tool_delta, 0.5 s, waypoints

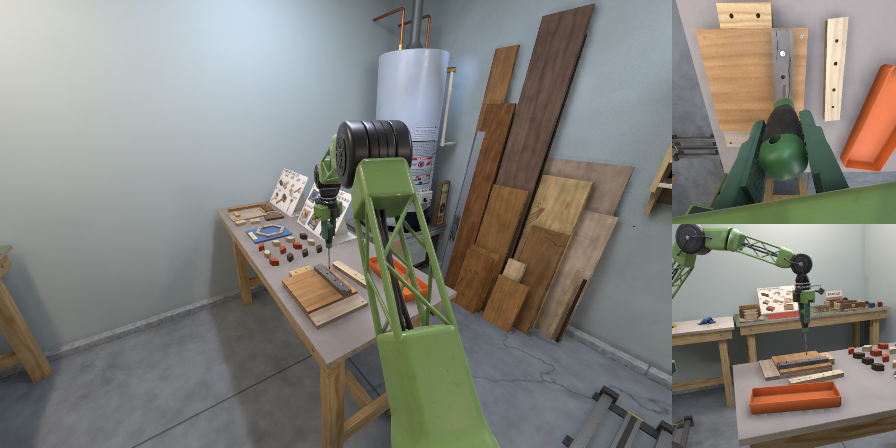R -28 448 952, 0 100 0, 68 0 73, 32. Base. Camera 670, 0 38 92, 100 0 0

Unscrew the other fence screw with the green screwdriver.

R530506503501501583491 B500500500
